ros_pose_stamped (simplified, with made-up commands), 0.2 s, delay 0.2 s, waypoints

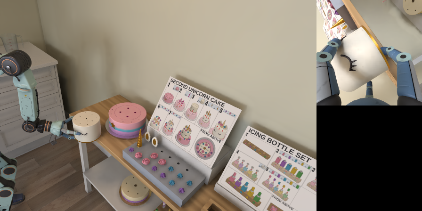R 547 -227 -22, 94 -24 -25, 10 87 -49, 125, tips 0 -79 146, 32 17 147, -83 49 138. Base. Camera 508 -1308 845, 37 75 -54, 92 -39 8
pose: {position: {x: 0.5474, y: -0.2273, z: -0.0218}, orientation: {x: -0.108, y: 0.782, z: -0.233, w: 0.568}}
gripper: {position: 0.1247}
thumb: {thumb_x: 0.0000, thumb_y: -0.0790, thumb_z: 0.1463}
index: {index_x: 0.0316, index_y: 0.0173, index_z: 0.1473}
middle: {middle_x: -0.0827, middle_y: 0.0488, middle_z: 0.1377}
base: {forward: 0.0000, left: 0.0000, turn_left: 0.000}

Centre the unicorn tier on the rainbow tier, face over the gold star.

pose: {position: {x: 0.5472, y: -0.2325, z: -0.0212}, orientation: {x: -0.169, y: 0.721, z: -0.188, w: 0.645}}
gripper: {position: 0.1090}
thumb: {thumb_x: 0.0000, thumb_y: -0.0771, thumb_z: 0.1471}
index: {index_x: 0.0264, index_y: 0.0153, index_z: 0.1463}
middle: {middle_x: -0.0820, middle_y: 0.0477, middle_z: 0.1383}
base: {forward: -0.0002, left: -0.0002, turn_left: 0.000}
